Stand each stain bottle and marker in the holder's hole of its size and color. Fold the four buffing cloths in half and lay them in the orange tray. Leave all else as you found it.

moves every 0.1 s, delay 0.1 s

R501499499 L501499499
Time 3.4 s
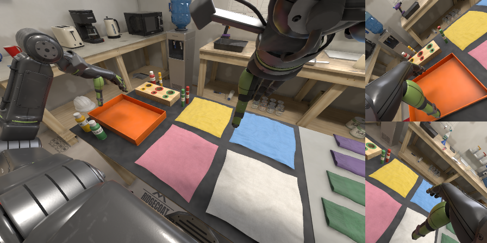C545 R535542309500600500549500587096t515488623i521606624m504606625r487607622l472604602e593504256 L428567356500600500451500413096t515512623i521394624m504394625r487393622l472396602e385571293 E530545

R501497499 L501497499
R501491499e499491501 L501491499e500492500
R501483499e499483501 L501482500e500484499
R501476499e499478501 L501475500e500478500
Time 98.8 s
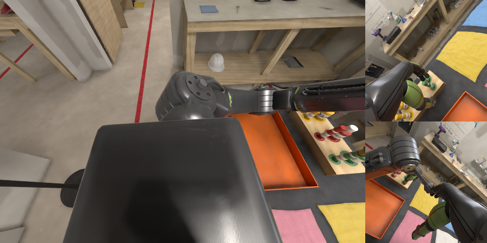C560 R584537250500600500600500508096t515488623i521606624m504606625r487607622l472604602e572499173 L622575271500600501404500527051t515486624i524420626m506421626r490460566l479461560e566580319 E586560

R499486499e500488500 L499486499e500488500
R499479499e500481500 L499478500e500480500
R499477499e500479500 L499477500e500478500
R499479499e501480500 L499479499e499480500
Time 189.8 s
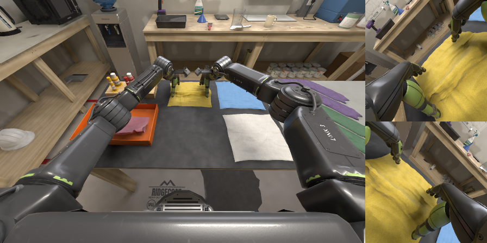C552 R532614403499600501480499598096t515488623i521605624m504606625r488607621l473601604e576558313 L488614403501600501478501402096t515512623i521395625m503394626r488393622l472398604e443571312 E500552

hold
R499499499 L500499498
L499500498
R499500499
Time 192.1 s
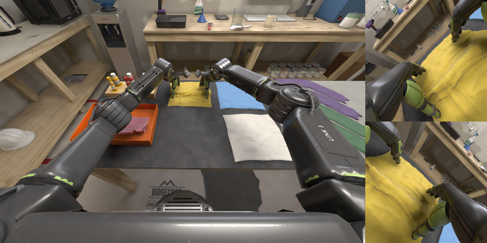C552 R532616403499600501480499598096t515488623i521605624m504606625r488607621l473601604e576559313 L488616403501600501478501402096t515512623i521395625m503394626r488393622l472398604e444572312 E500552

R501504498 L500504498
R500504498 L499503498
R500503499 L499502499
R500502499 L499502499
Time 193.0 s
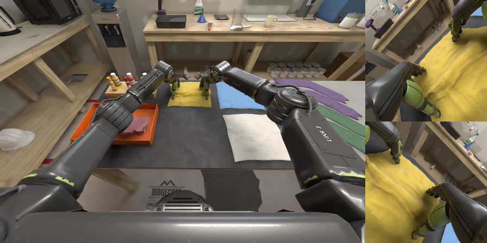C552 R533618404499600501480499598096t515489623i521604625m504606625r488605621l473600605e575561313 L488619403501600501478501402096t515511623i521397625m504394626r488394622l472399604e444573312 E500552

R499500498t500508501i500500499m500494501r500494500l500497501 Lt500494500i500499499m500504500r500505500l500505502
Rt500508501i500501499m500494501r500494500 Lt500496500m500504500r500505500l500505502
Ri500502499r500494500l500498501 Lt500496500m500504500r500505500l500506501
Rt500506500m500495500r500494500l500489502 Lt500494500m500504499r500505500l500505500
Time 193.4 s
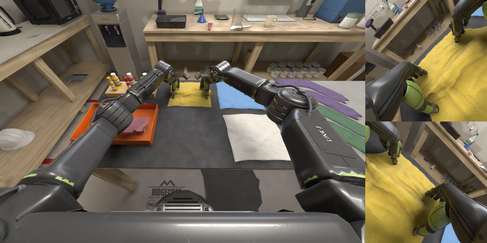C552 R533618404499600501480499598088t515495624i521597627m504600625r488597621l473594607e575561313 L488618403501600501478501402085t515503624i521404627m504401626r488402622l473409609e445573312 E500552

Rt500506500m500495500r500494500 Lm500504499r500505500l500503500
Rt500506500i500508498m500495500r500494500 Lt500494500i500492498m500505500r500505500l499499499
Rt500506500m500495500r500494500l500495500 Lt500494500m500506500r500505500l499497498
Rt500506500m500495500r500495500l500495500 Lt500494500m500506500r500505500l499497498
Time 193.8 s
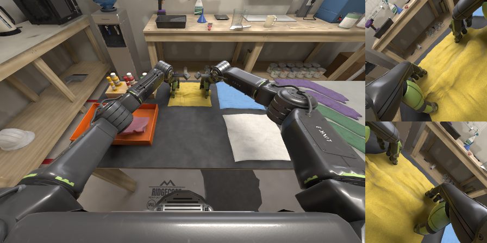C552 R533618404499600501480499598082t515500624i521597627m504597625r488589621l473584609e575561313 L488618403501600501478501402079t515499624i521403627m504406625r488408621l474417611e445573312 E500552

Rt500507500m500495500r500495500l500495500 Lt500493500m500505500r500505500l499495498
Rt500507500m500495500r500495500l500495500 Lm500505501r500505500l499492498
Rt500507501m500495501r500495500l500495500 Lt500493501m500505501r500505500
Rt500507501m500495501r500495500l500495500 L500500499m500505500r500505500
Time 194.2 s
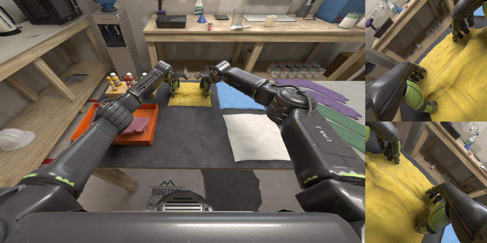C552 R533618404499600501480499598080t515504624i521603625m504594625r488583621l473578609e575561313 L488619403501600501478501402076t515496624i521396625m504413625r488414621l473415610e445573312 E500552

R500501499m500495500r500495500l500495500 Lt500494500m500505500r500505500
Rt500504500r500495500l500495500 Lt501496500m500505500r500505500
Rm500495500r500495500l500495500 Lm499505500r500505500
Rt500504500m500495500r500495500l500495500 Lt501495500m499505500r500505500
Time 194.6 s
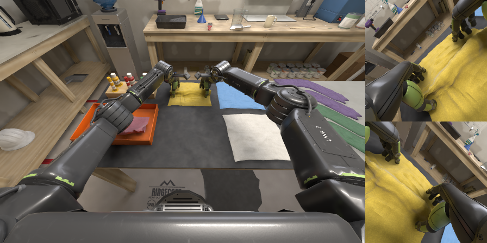C552 R533618404499600501480499598075t515506625i521603625m504589625r488577621l472571609e575561313 L488618403501600501478501402070t514493624i521396625m505418626r488420621l472410609e445573312 E500552

Rt500505500m500495500r500496500l500495500 Lm500506500r500505500
Rr500496500l500495500 Lm500506500r500505500
Rm500495500r500496500l500495500 Lm500506500r500505500
Rm500495500r500496500l500495500 Lt500495500m500506500r500505500
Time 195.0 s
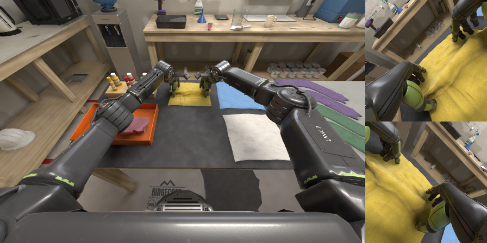C552 R533618404499600501480499598073t515507624i521603625m504586625r488571621l472565609e575561313 L488618403501600501478501402066t515491624i521396625m504424626r488426622l472410609e445573312 E500552

Rt500505500r500496500l500495500 Lm500506500r500505500
Rt500505500m500495500r500496500l500495500 Lm500506499r500505500
Rm500495500r500496500l500495500 Lt501495500m500506499r500505500
Rt500506500m500495500r500496500l500495500 Lm500506500r500505500
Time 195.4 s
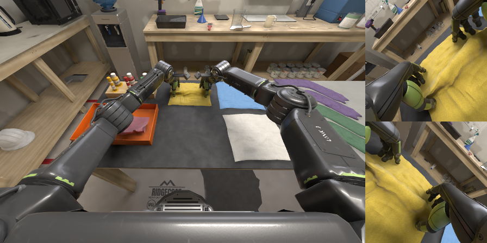C552 R533618404499600501480499598070t515508624i521603625m504583625r488566621l472558609e575561313 L488618403501600501478501402061t514489624i521396625m504431625r488433622l472410609e445573312 E500552

Rt500506500m500495500r500496500l500495500 Lt501500500m500505500r500505500
Rt500506500m500495500r499496500l501495500 Lm500505500r500505500
Rt500506500m500495500r499496500l501495500 Lm500506500r500505500
Rt500507500m500495500r500496500 Lm500505500r500505500
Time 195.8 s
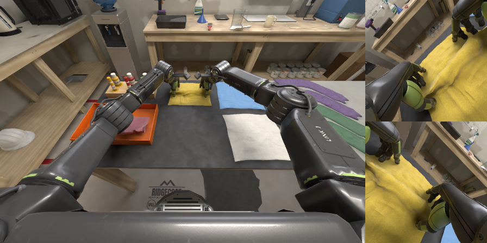C552 R533618404499600501480499598067t515510624i521603625m504580625r488561621l472553609e575561313 L488618403501600501478501402057t515489624i521396625m504437625r488439622l472410609e445573312 E500552

Rm500495500r500495500 Lm500505500r500505500
Rt500507500m500495500r500495500 Lm500506500r500505500
Rm500494500r500495500 Lm500506500r500505500
Rt500507500r500495500 Lm500506499r500505500
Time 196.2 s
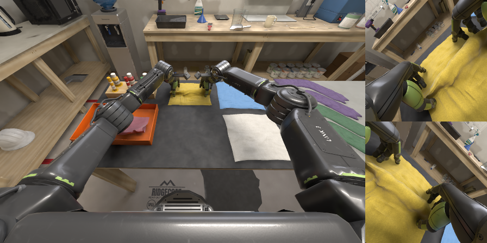C552 R533618404499600501480499598063t515513625i521603625m504577626r487556621l473549609e575560313 L488618403501600501478501402056t515490624i521396625m504442626r488445622l472410609e445573312 E500552

Rt500507500m500494500r500495500 Lm500507499r500505500
Rt500507500m500494500r500495500 Lm500507499r500505500
Rt500508500m500494500r500496500 Lm500506500
Rt500508499m500493499 Lt500497500m501500500r499495501
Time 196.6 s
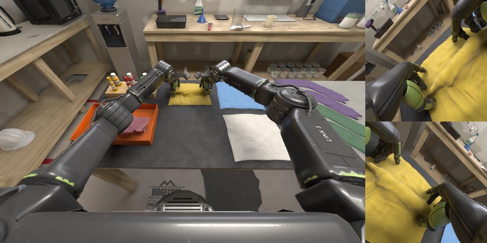C552 R533618404499600501480499598057t515517625i521603625m504573626r487550622l473549609e575560313 L488618403501600501478501402051t515489624i521396625m504449625r488451622l472410609e445573312 E500552

Rt500508499m500498499 Lt500492500i500503501m501500499r500476500
Rt500507500 Lt500490500i500504502m500501499r500477500
Rt501505499i500499500m500499499r499519502l497514502 Lr500484499
Rt501508498i500496501m500497499r500534500l500534500 Lt500492499i500503501m500502500r500496499
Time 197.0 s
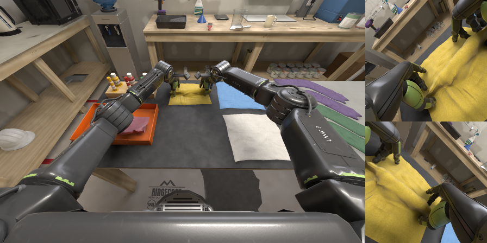C552 R533618404499600501480499598050t515522625i521603625m504570625r487547622l473549609e575561313 L488618403501600501478501402046t515486624i521399626m504451625r488434622l472409609e445573312 E500552

Rt501509498m500496499r501530499l501531499 Lt500499500i500502500m500502501r500506500l500504500
Rt500501500m500496500r501491498l500499500 Lr500505500l500505500
Rr501494499l500493500 Li500501499r500505500l500505500
Rm499497501r500494499l501499499 Li500501499r500506500l500505500
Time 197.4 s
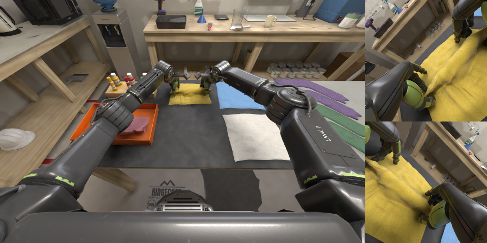C552 R533618404499600500480499598041t515525624i520597627m504566624r487575622l471577610e575561313 L488618403501600501478501402041t515484624i521403626m504453625r488434622l472414609e445573312 E500552

R500499499t500499500m499496500r501493499l502500498 L499499499i500502499l500506500
Rt500498500m500496500r500495500l501491499 Li500504500r500505500l500505500
Ri501506498m500495500l501495500 Li500505500r500506500l500505500
Ri501508498r500495500l501494500 Li500505500r500506500l500506500
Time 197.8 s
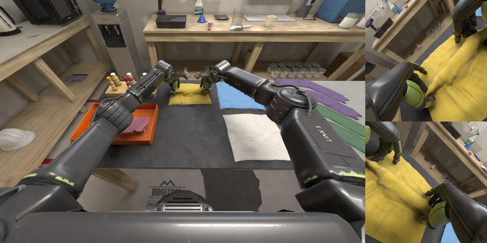C552 R533618404499600501480499598040t515524624i520596627m504561625r488561621l472566610e575560313 L488618403501600501478501402040t515484625i521406625m504454625r488440622l472421609e445573312 E500552

Rm500496500l500494500 Li500504500r500506500
Rm500495500r500495500l500494500 Li500505500r500506500l500505500
Rm500495500r500495500l500494500 Li500505500r500506500l500505500
Rm500495500r500495500l500494500 Li500505500r500506500l500505500
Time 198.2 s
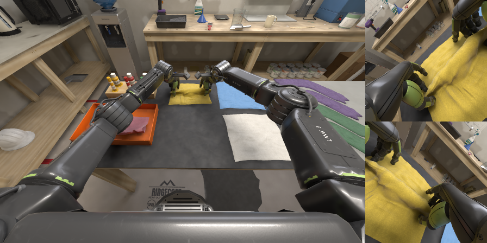C552 R533618404499600501480499598042t515524624i521603625m504557625r488556622l472560610e575560313 L488618403501600501478501402036t515484625i521412625m504454625r487448622l472427609e444573312 E500552

Rm500495500r500495500l500494500 Li500505500l500505500
Rm500494500r500495500l500494499 Li501505500l500505500
Rm500494500r500495500l501494499 Li501505500l500505500
Rm500494499 Li500505500l500505500
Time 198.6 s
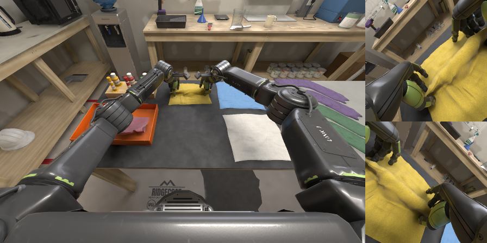C552 R533618404499600501480499598041t515522624i521604625m504553626r487551622l472553610e575560313 L488618403501600501478501402033t515484625i521418625m504454626r487453622l472433609e444573312 E500552

Rt500506500i500497501m501498499r500523500l499515501 Li500505500l501505500
Rt501513498i499493502m501498498r500523500l500523500 Li500505500l501505500
Rt502520495i499489503m501496497 Li500505500l500505500
R499499499t502520494i499489502m500495497r500505499l501509499 Li500505500l500505500
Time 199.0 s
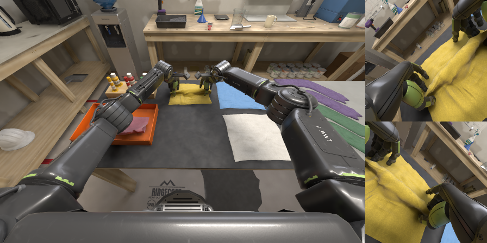C552 R533618404499600501480499598034t515526624i521601626m504548625r487565622l471563610e575560313 L488618403501600501478501402030t515484625i521424625m504454626r488453622l472439609e444573312 E500552

Ri500492501 Li500505500l500505500
Rr500499500l500499500 Li500505500l501505500
Rt500505499i500497500m501495499r500499500 Li500505500l500505500
Rt499504499 Li500505500l500505500
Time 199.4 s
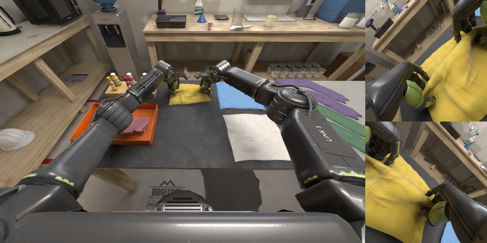C552 R533618404499600501480499598013t518542620i520591628m504547624r487570621l472572609e575560313 L488618403501600501478501402027t515484625i521430625m504454626r488453622l472445609e444573312 E500552

Rt499504499i500497500r500499500l500499500 Li500505500l500505500
Rt499505498m500494497r500498500l500498500 Li500505500
Li500505500
Rt498505498i500499499 Li500505500
